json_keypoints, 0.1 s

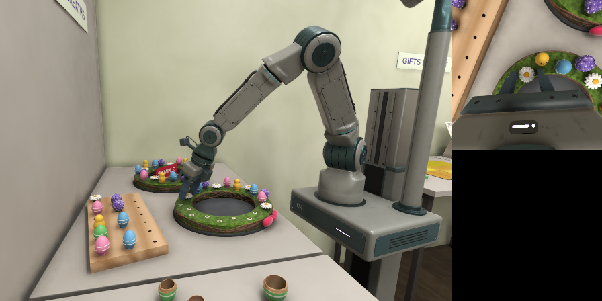R 562 -144 57, 25 -32 -91, -79 -61 0, 44. Base. Camera 753 641 358, -37 -91 -19, -93 37 3
{"arm": {"points": [531.4, -105.3, 166.0, 587.1, -124.5, 56.7, 536.4, -163.8, 56.5]}, "base": [0.0, 0.0, 0.000]}

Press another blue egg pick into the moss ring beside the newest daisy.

{"arm": {"points": [531.9, -105.6, 165.4, 587.2, -124.7, 55.9, 536.4, -164.0, 55.9]}}
